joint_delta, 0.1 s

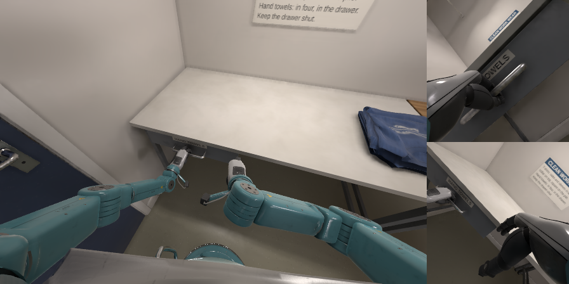R joints 39 19 -75 128 -11 -109 76, 384 -41 868, 18 -1 -98, 98 -8 18, 84, tips 15 -3 124, 21 96 125, 4 97 126. L joints 42 20 -88 40 -92 -49 164, 603 184 692, 75 -17 -64, -62 15 -77, 0, tips 13 -54 121, 21 -49 121, 3 -55 123. Torso joints 299. Base. Head 5 50. Camera 148 8 1350, 64 6 -77, 9 -100 0

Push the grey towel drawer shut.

R499502500499501504501500t500500500i500500500m500500500 L517504508513512527487500t507475486i499508496m501505498 B500500500
